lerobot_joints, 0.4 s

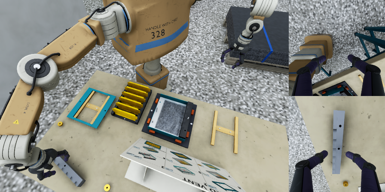R joints 95 74 -127 40 -69 25 -45, 248 -719 79, 0 0 -100, -28 96 0, 46, tips 0 -32 146, 0 31 146. L joints 107 51 -114 117 -71 6 -25, 345 307 137, 0 -8 -100, 100 1 0, 56, tips 0 36 146, 0 -36 147. Torso joints 589. Base. Camera 548 -492 740, -45 34 -82, 61 79 -1
{"right_j1.pos": 94.8, "right_j2.pos": 73.8, "right_j3.pos": -126.6, "right_j4.pos": 40.4, "right_j5.pos": -68.7, "right_j6.pos": 25.1, "right_j7.pos": -45.5, "right_grip.pos": 36, "right_thumb_x.pos": 0.0, "right_thumb_y.pos": -31.6, "right_thumb_z.pos": 145.9, "right_index_x.pos": 0.0, "right_index_y.pos": 30.7, "right_index_z.pos": 146.1, "left_j1.pos": 106.9, "left_j2.pos": 51.0, "left_j3.pos": -113.8, "left_j4.pos": 116.6, "left_j5.pos": -71.1, "left_j6.pos": 6.2, "left_j7.pos": -24.9, "left_grip.pos": 44, "left_thumb_x.pos": 0.0, "left_thumb_y.pos": 36.2, "left_thumb_z.pos": 145.8, "left_index_x.pos": 0.0, "left_index_y.pos": -36.0, "left_index_z.pos": 146.9, "t1.pos": 588.7, "forward.pos": 0.0, "left.pos": 0.0, "turn_left.pos": 0.0}

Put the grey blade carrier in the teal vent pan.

{"right_j1.pos": 85.0, "right_j2.pos": 71.7, "right_j3.pos": -125.2, "right_j4.pos": 39.0, "right_j5.pos": -60.7, "right_j6.pos": 29.1, "right_j7.pos": -40.9, "right_grip.pos": 36, "right_thumb_x.pos": 0.0, "right_thumb_y.pos": -31.7, "right_thumb_z.pos": 145.9, "right_index_x.pos": 0.0, "right_index_y.pos": 30.9, "right_index_z.pos": 146.1, "left_j1.pos": 106.9, "left_j2.pos": 51.0, "left_j3.pos": -113.8, "left_j4.pos": 116.6, "left_j5.pos": -71.1, "left_j6.pos": 6.2, "left_j7.pos": -24.9, "left_grip.pos": 44, "left_thumb_x.pos": 0.0, "left_thumb_y.pos": 36.6, "left_thumb_z.pos": 146.2, "left_index_x.pos": 0.0, "left_index_y.pos": -35.7, "left_index_z.pos": 146.9, "t1.pos": 588.7, "forward.pos": 0.0, "left.pos": 0.0, "turn_left.pos": 0.0}
